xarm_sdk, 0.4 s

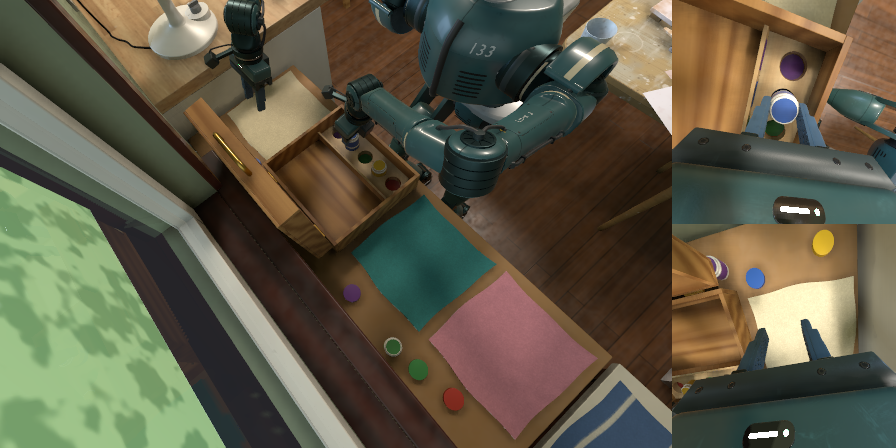R 470 -320 156, 25 0 -97, 2 -100 1, 46. L 322 -111 70, 2 -26 -97, -100 -8 0, 36. Base. Camera 635 324 829, -14 -33 -93, -77 63 -10
right.set_servo_cartesian([469.5, -319.7, 155.8, 179.6, -14.5, 1.1])
right.set_gripper_position(357)
left.set_servo_cartesian([322.4, -110.8, 69.6, 180.0, -14.9, -85.5])
left.set_gripper_position(278)
base.move(0.0, 0.0, 0.0)

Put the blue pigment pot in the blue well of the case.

left.set_servo_cartesian([322.2, -111.0, 63.3, 179.9, -14.9, -85.4])
left.set_gripper_position(203)
base.move(-0.1, -0.1, 0.0)
